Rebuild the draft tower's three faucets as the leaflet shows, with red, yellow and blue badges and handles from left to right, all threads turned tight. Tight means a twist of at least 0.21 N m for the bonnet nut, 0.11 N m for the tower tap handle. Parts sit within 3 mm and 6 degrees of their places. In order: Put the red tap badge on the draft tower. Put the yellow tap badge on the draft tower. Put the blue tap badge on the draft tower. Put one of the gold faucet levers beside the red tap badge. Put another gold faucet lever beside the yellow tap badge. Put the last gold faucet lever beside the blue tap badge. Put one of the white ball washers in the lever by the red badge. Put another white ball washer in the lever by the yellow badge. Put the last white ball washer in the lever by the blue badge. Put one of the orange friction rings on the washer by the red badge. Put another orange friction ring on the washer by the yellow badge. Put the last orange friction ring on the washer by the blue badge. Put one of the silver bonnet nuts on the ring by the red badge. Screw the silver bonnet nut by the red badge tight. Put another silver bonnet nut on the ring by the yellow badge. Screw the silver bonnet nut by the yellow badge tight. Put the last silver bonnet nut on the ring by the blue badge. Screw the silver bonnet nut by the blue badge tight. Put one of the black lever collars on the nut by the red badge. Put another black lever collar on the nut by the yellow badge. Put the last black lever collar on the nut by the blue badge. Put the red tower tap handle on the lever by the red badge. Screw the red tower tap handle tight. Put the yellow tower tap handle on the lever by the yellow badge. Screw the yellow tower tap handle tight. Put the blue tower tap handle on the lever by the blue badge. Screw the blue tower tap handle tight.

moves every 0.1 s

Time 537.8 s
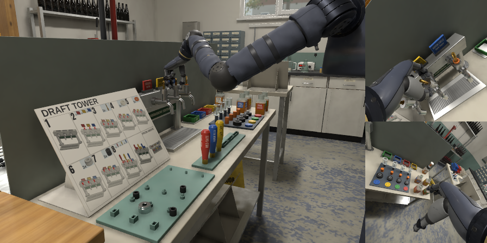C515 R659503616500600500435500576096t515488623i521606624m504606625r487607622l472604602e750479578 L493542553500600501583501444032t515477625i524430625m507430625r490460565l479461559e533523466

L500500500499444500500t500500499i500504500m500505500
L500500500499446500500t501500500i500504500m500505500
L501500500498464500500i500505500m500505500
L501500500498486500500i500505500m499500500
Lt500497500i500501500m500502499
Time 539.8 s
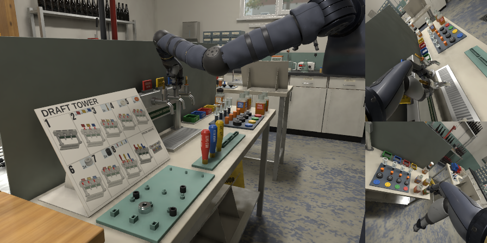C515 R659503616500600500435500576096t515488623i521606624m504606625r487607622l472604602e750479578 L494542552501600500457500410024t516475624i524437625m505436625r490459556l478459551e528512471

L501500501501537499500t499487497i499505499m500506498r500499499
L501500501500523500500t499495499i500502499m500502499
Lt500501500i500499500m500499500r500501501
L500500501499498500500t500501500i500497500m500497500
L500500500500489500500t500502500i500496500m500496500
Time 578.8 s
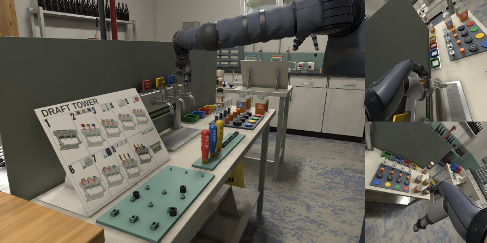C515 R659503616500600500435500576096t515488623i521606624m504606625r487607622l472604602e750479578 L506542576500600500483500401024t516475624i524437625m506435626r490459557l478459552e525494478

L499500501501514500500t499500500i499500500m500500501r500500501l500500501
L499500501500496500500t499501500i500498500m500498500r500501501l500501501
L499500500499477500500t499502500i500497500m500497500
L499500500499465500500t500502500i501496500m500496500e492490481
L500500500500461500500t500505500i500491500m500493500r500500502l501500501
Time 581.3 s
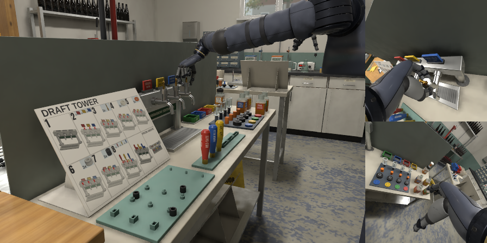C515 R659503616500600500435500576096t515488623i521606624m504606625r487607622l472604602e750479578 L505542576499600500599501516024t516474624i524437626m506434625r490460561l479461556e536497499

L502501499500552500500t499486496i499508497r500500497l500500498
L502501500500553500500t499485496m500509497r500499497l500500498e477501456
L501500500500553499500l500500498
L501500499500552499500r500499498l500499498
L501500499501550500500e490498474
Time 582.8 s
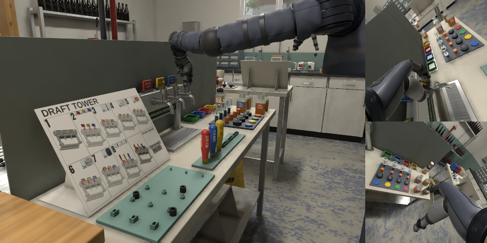C515 R659503616500600500435500576096t515488623i521606624m504606625r487607622l472604602e750479578 L506542576500600501475501403028t516478624i524436625m506433625r490458556l478458551e526497480

L499501500500471500500t499504500i500492500m500493500r500501502l500501501e492495482
L500501500500462500500m500495500r500501504l500501504e494500483
L501499500500458500500t500501500i500495500l500501503e501514490
L501499500500455500500t500499500r500501506l501501505e508526502
L499499501500452500500l500500503
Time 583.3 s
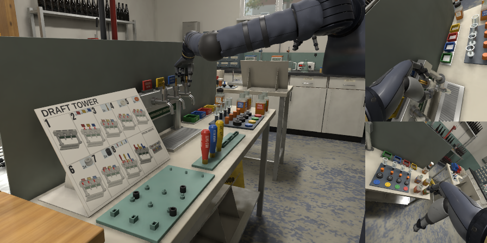C515 R659503616500600500435500576096t515488623i521606624m504606625r487607622l472604602e750479578 L506542576500600500533500406039t515481624i524428625m506427625r490459560l478460554e525502475

L499501501500448500500r500500504l500500503
L499500500500445500500r500500502
L499500500499444500500r500500502
L499499500499444501500t500495500i500504500m500505500l501501502
L500500500499444501500
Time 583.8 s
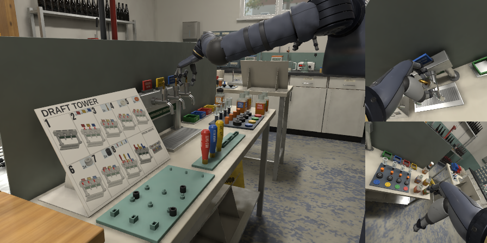C515 R659503616500600500435500576096t515488623i521606624m504606625r487607622l472604602e750479578 L505542576500600501599500484036t515479624i524428625m506428625r490460566l478460559e534505491

L501500499499447500500t500495500i500504500m500505500
L501500499498453500500t500496500i500504500m500505500
L501500498498464500500t500501500i500504500m500505500
L501500498499481500500i500504501m500500499
L501500499500500499500i500504500m500500499
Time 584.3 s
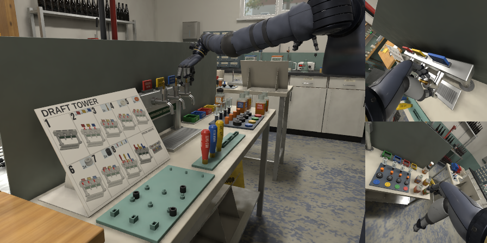C515 R659503616500600500435500576096t515488623i521606624m504606625r487607622l472604602e750479578 L505542576499600500585501553028t515476624i524434626m506432626r490460566l479461560e548499511

L501500499500517499500t501496500i499501500m500504499e484507482
L501501500499532500500t501489498i499504498m500508498r500500498l500500498
L501501500500544500500t501484496i499506497m500509497r500500497l501500497
L501501500500550499500t500488497i499506498m500507498r500500497
L501500500500552500500t500487497r500500497l501499497e472506453
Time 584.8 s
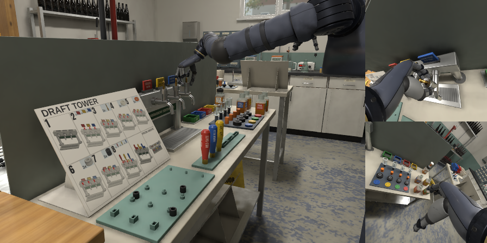C515 R659503616500600500435500576096t515488623i521606624m504606625r487607622l472604602e750479578 L505542576499600500600501504025t516474624i524435625m506434625r490460564l479461557e536505494

L501500500500553500500t500486496i499507498m500508497r500500497
L501500500500553499500t500484496i499508498m500509497r500500497l500500498
L501500501500552499500r500500497l500500498
L501500501501551499500l500500498e490496476
L501500500501550499500r500499497l500499498e492491484
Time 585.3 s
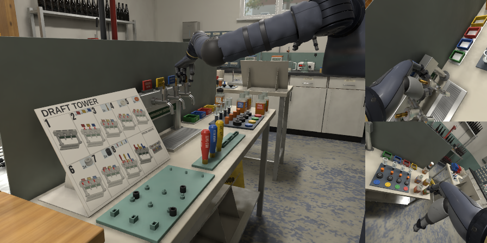C515 R659503616500600500435500576096t515488623i521606624m504606625r487607622l472604602e750479578 L506542576499600499561500420024t515474624i524435625m506434625r490460559l479460554e527504476

L501500500501547499500
L500500500501544500500
L501500501501540500500i499507498r500499499l500499499
L501500501500534500500t500487497i499505499m500507498
L501500501500522500500t500495499i500502500m500503499
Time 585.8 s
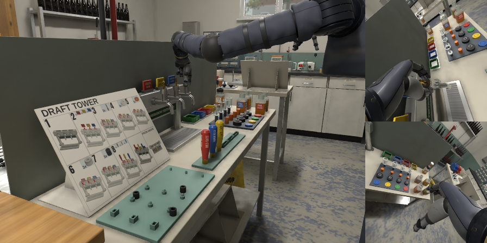C515 R659503616500600500435500576096t515488623i521606624m504606625r487607622l472604602e750479578 L506542576500600500480500402024t515474624i524436625m506434625r490459557l478459551e527502480

Lt499500500i500499500m500499500r500501501l500501501
L500500501500487500500t500501500i500497500m500497500
L500501500500467500500t500502500i500496500m500496500
L501501500500457500500t500502499i500495500m500495500e499516482
L501500500500454500500t500504499i500495500m500495500r500500503l501501502e508527495
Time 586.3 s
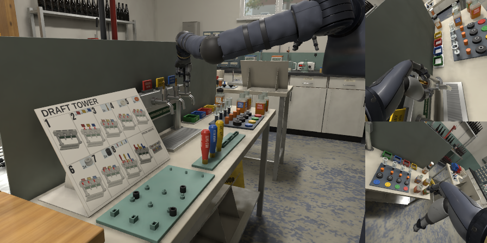C515 R659503616500600500435500576096t515488623i521606624m504606625r487607622l472604602e750479578 L506542576500600500510500401032t515478625i524431625m506430625r490460558l478460552e527504476

L500500501500451500500t500502500i500496500m500496500r500500504l501501504e515531507
L498500501500447500500i500497500r500501503l500501503
L499500500500445501500r500500502l500500502
L499499500499444501500r500500502l500500502
L499499499499444501500t500494500i500504500m500505500r500499504l501500504
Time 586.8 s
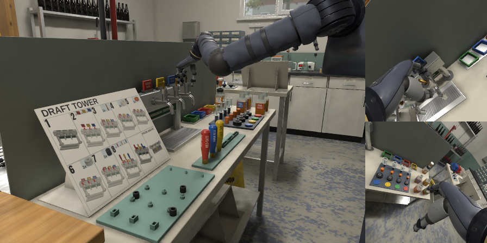C515 R659503616500600500435500576096t515488623i521606624m504606625r487607622l472604602e750479578 L506543576500600501582500443039t515480624i524427625m506426625r490460562l478461556e534513485

L499499499499444500500
L500500499499445500500t500495500i500504500m500505500
L500500500498450500500t500495500i500504500m500505500
L500500499498455500500t500501500i500504500m500505500
L501499498499468501500i500504500m500500499
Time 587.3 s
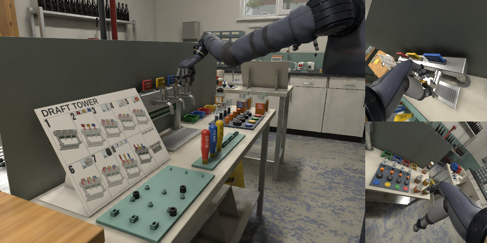C515 R659503616500600500435500576096t515488623i521606624m504606625r487607622l472604602e750479578 L505542576500600501594499535027t515475625i524433625m507432626r490459566l479461560e548506509

L501499498499485501500t500501499i500504500m500500499
L501500499499496500500t501495499i500501500m500504499
Lt501489498i499503499m500507499r500500498l500500498
Lt501486497i499505498m499508498r500500497
L501500499500508500500i499506498l501500497
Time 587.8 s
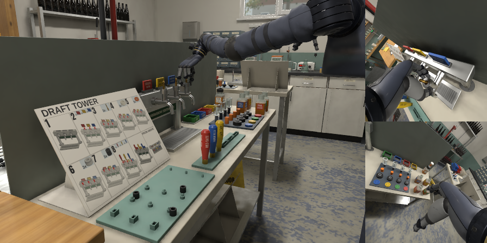C515 R659503616500600500435500576096t515488623i521606624m504606625r487607622l472604602e750479578 L505542576499600500584501554025t515474624i524435625m507433626r491459564l479461558e552502513

L501500500500521500500r499500497e483516478
L501500500500535499500r499500497l501500497
L500500500500546499500r500500497
L501500500500551500500
L501500500500552500500m500508497r500499497l500500498e474511454
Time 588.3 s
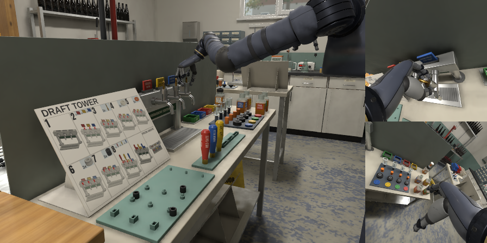C515 R659503616500600500435500576096t515488623i521606624m504606625r487607622l472604602e750479578 L505542576499600500600501491024t516473624i524435625m506433626r490460560l479461555e540512495

L501500500500553500500t499486497i499507498l500500498
L501500500500553499500t499485496i499508498m500509496r500499497
L501500500501553499500t500484496l500499498
L501500500501552499500m500510497r499499499l500499499
L501500500501551499500r499499499l500499499
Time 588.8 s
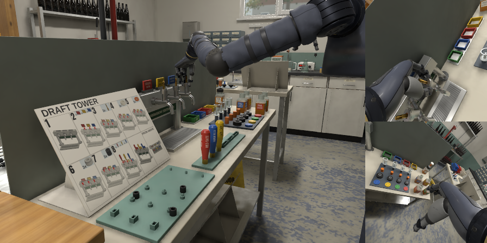C515 R659503616500600500435500576096t515488623i521606624m504606625r487607622l472604602e750479578 L506542576499600500557500417024t515473624i524435625m505433625r490459557l479460552e531513478

L501500501501549499500e493485500
L501500501501545499500
L501500501501539500500t501483495r500499499l500499499
L501500501501530500500t500490498i499503499m501505498r500499500l500499500
L501500501500516500500t500499500i500501500m500501500r500501500l500500501
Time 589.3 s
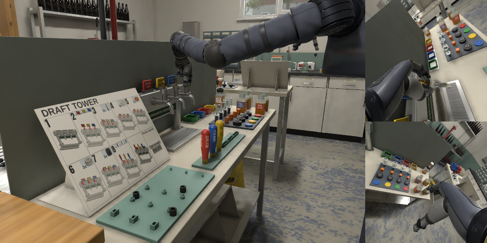C515 R659503616500600500435500576096t515488623i521606624m504606625r487607622l472604602e750479578 L506542576500600501475501403024t515474624i524436625m506435625r490457556l478459551e530507482

L501500501500503500500t500501500i500498500m500498500r500501500l500501501
L501500501500494500500t500501500i500497500m499497500
L500501500499482500500t500502500i500495500m500495500e500510490
L500501500499465500500t500504499i500493500m500493500r500500502l501500501e506525488
L500500500500453500500t501503499m501495500r500499504l501500503e513534492
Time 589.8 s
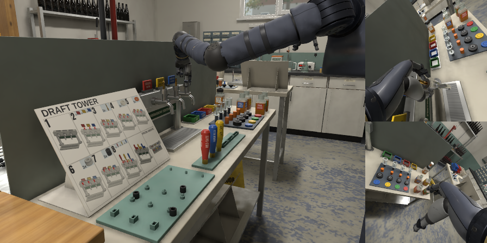C515 R659503616500600500435500576096t515488623i521606624m504606625r487607622l472604602e750479578 L506543576500600500498500400034t514479625i524431625m505429626r490458557l478459552e531511480

L499499500501448501500t501501500r500501505l501501503
L499499500500446501500i500498500r500501502l501502503
L499499500500445500500r500502504l501502503
R499500500 L499500500500445500500
L498500500499444501500r500501503l500500502
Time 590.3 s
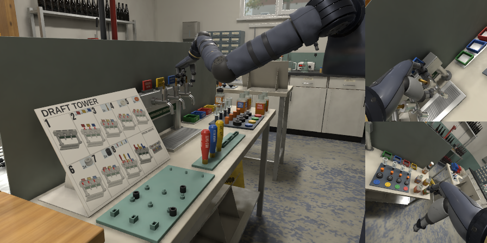C515 R659503616500600500435500576096t515488623i521606624m504606625r487607622l472604602e750479578 L506543576501600501582500442039t515480625i524427625m506426626r490460563l479462557e538519485

R501500500 L499500501499444501500t500494500i500504501m500506500r500500503l500499503
L500499500499444501500l500499502
R501500500 L501499499499446501500t500495500i500505500m500506500
L501499499499451501500t500495500i500507500m500506500
L501499499498461500500t499500500i500506500m500501500
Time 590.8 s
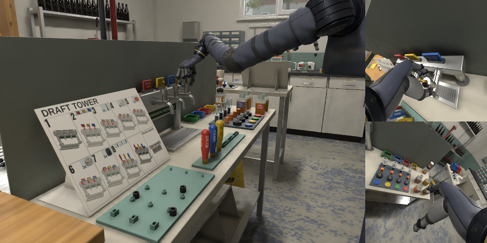C515 R659503616500600500435500576096t515488623i521606624m504606625r487607622l472604602e750479578 L505543576500600501596500528028t515475625i524432626m506432626r490460566l479461559e551511508

L500499499499478500500t500498500i499501500m500502499
L500499499499495500500t501491498i499503499m500506498r500500499l500500499
L501499499499514500500t502485496i498506498m500509497r500500497l501500497
L501500499500529500500t502485496i499507498m500509497e482524472
L500500500500542500500t501488497m500508497r500500497l501499497
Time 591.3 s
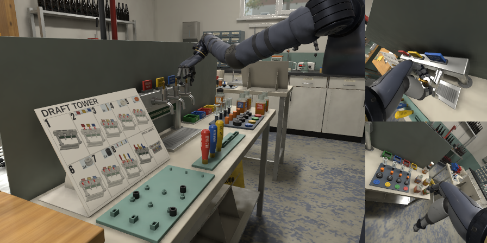C515 R659503616500600500435500576096t515488623i521606624m504606625r487607622l472604602e750479578 L506543576500600500594500534025t516473624i524433626m506433626r490460563l479461557e550511508

L500500500500549500500r500500497
L500499500500552500500t500487496i499507498r500500497l500500498
L500499501500553500500t500485496m500508497r500500497l500500498
L501500501501553499500t500484496i499508498m500509497l500500498e479505462
L501499501501552499500t500483495r500499497l500499498
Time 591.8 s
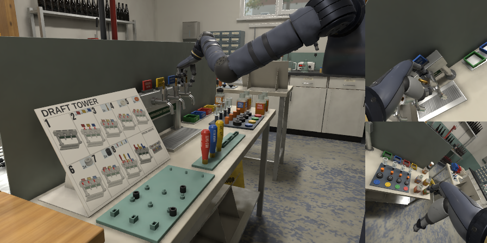C515 R659503616500600500435500576096t515488623i521606624m504606625r487607622l472604602e750479578 L506543576499600499588500452024t516473624i524434625m506434626r490460560l479460554e539520486

L501500501501552499500l500499498
L501500501501552500500
L501499501501552500500r500499499l500499499
L501499501500549500500
L502499501500543500500
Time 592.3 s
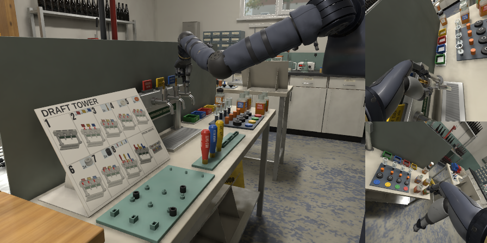C515 R659503616500600500435500576096t515488623i521606624m504606625r487607622l472604602e750479578 L506543576500600500503500400024t515474624i524435625m506434626r490459557l478458551e533514481

L502499501501534499500t501487497i499505499m500506498
L502499501501520499500t500496499i500501499m500501499
L502499501500503500500t500501500i500499500m500499500
L502500501499479500500t499501500i500497500m500497500
L501501500499460500500t500501499i500495500m500496500
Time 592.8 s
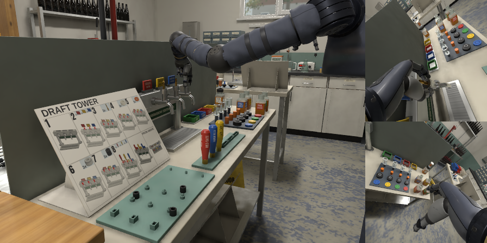C515 R659503616500600500435500576096t515488623i521606624m504606625r487607622l472604602e750479578 L506543576500600500484500401029t515478625i524434625m506433625r490459557l478458551e533512484

L501500500500450500500t500502499i500494500m500494500r500500501l500500501e507525487
L500500500500447501500t500504500i500494500m500494500r500501502l500500503
L500500500500446500500t500502500m500497500r500501506l501502505
R499500501 L498500499500445501500m500499500r500501504l500501503
L498500499499444501500r500500503
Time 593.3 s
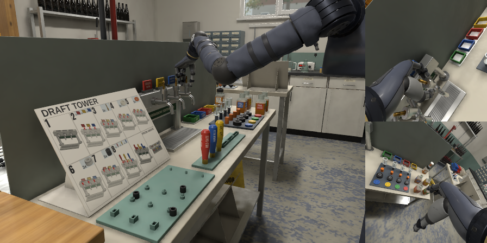C515 R659503616500600500435500576096t515488623i521606624m504606625r487607622l472604602e750479578 L506543576500600501571500430038t515480624i524427625m506427625r491460562l478460556e538521484

L499501499499443501500t500497500i500503500m500504500r499500504l500501504
L500500500499443501500t500496500i500505500m500505500
R501500500 L501500500499444501500m500505500r500500503l501501503
L501499500499449500500t500497500i500505500m500505500
L501500499499453500500t500497500i500505500m500505500
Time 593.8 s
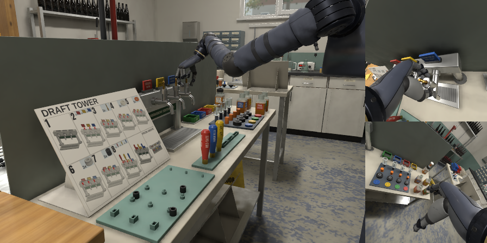C515 R659503616500600500435500576096t515488623i521606624m504606625r487607622l472604602e750479578 L505543576500600501598500522029t515476624i524432625m506432626r490460566l479461560e550515505

L501500499499462500500t500497500i500505500m500501499e517464534
L501499498498480501500t500499500i499500500m500502499
L501499498t500494499i499503499m500506498r500500499l500500499
L501500498499499500500t501488497i498506498m500509497r500500497l500500497
Li499506498l501500497
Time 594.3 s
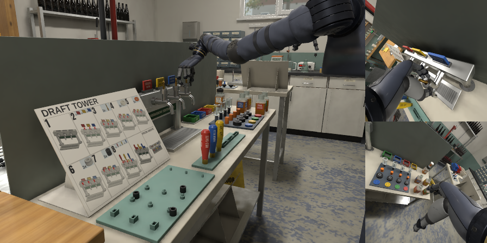C515 R659503616500600500435500576096t515488623i521606624m504606625r487607622l472604602e750479578 L505543576499600500584501554025t515474624i524434625m507433626r490460565l479461558e554505514

Lt501487496i499506498r500500497
L501499499500505500500t501485496i499507498m499509497r500500497l501499497
L501499499500517500500r500500497
L501499500500531500500t500487497r500500497l500500498
L501499500500543500500t499491498i499505499m500506498r500500497l500500498
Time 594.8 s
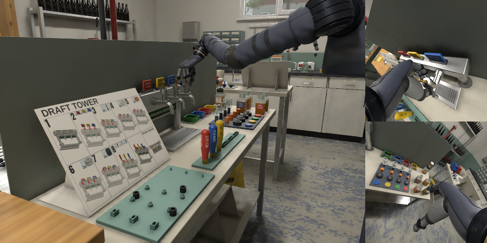C515 R659503616500600500435500576096t515488623i521606624m504606625r487607622l472604602e750479578 L505543576499600500595501532024t516473624i524434625m506433625r491460560l479460554e551512508

L501500500500549500500l500500498
L501500500500552499500t499490498i500506499m500507498r500499498l500499498e475517456
L501500500500553499500t499488497
L501500500501553499500t499486496i499507498m500508497r499499499
L501500500501552499500t499485496i499507498m500509497r499499499l500499499
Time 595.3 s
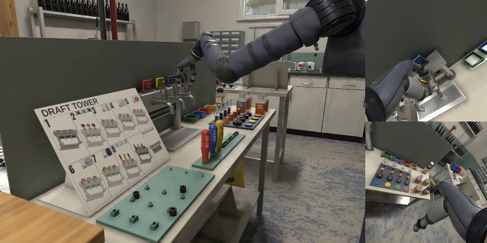C515 R659503616500600500435500576096t515488623i521606624m504606625r487607622l472604602e750479578 L506543576500600499581500442024t515473624i524435625m506433626r490459557l479459552e539520486

L501500500501552499500
L501500500500552499500r500499499
L501500500501553499500
L500500500501550499500
L500499500501542500500t501485496r500498499
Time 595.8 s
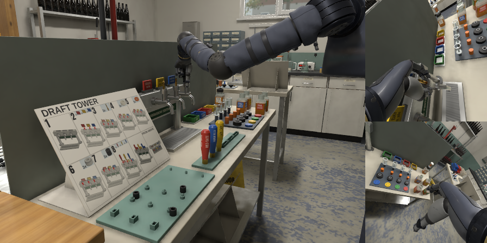C515 R659503616500600500435500576096t515488623i521606624m504606625r487607622l472604602e750479578 L506543576500600500500500400024t514474624i524435625m506433626r490458556l478458551e533515482

L501499501501531500500t501491498i499504499m500505498r500499500
L501499501500517500500t500498500i500501500m500501500r500501500
L501499501500504500500t499501500i500499500m500498500
L501500501500495500500t499501500i500497500m500497500
L500500500500483500500t499502499i500495500m500496500
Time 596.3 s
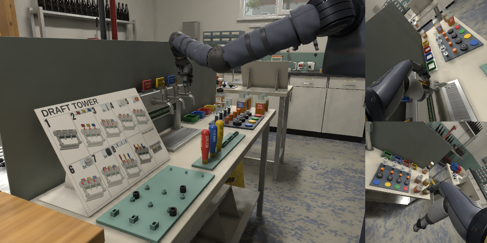C515 R659503616500600500435500576096t515488623i521606624m504606625r487607622l472604602e750479578 L506543576500600500473500404028t514477625i524435625m506433626r490459556l478458551e534511486

L499501500500466500500t500503499i500493500m500494500r500500502l500501501e503520485
L499501500500453500500t501503500r500501504
L500500500500447500500t501502500r500499505l500502505e510521495
L500499500500446500500r500501505
L500500500500445501500i500499500r500501504
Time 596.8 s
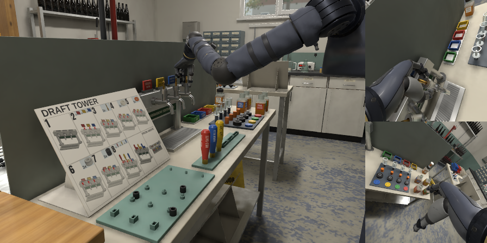C515 R659503616500600500435500576096t515488623i521606624m504606625r487607622l472604602e750479578 L506543576501600500552500415038t514480624i524428625m507426626r490459562l478461555e537521482

L499500500499444501500r500502503l501500502
L499500501499444500500r500500502
L499499500499445500500t500496501i500504501m500505500r500499502l500500503e517486539
L500500500499445501500
L499499499499446501500t500496500i500505500m500506500l500500502
